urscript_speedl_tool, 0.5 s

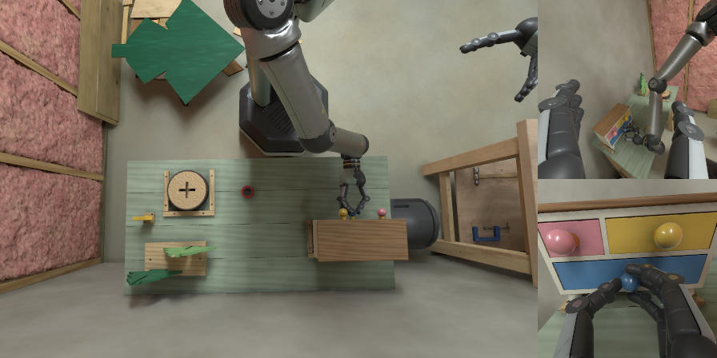R 300 1102 6, 1 0 -100, -100 -2 -1, 21, tips 0 -15 143, 23 7 143, 0 24 147, -23 5 143. L 484 632 303, -80 7 -60, -56 32 77, 126, tips 0 76 145, 23 -74 147, 0 -74 147, -23 -74 147. Base. Camera 1190, 0 99 10, 100 0 0

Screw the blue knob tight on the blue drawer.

speedl(in_tool([0.003, 0.000, 0.000, -0.01, 0.02, 0.90]), a=5) # right
rq_move(241) # right
set_thumb([0.000, 0.000, 0.000]) # right
set_index([0.000, 0.000, 0.000]) # right
set_middle([0.000, 0.000, 0.000]) # right
set_ring([0.000, 0.000, 0.000]) # right
speedl(in_tool([0.000, 0.000, 0.000, 0.00, 0.00, 0.00]), a=5) # left
rq_move(0) # left
set_thumb([0.000, 0.000, 0.000]) # left
set_index([0.000, 0.000, 0.000]) # left
set_middle([0.000, 0.000, 0.000]) # left
set_ring([0.000, 0.000, 0.000]) # left
set_base([0.000, 0.000, 0.000])
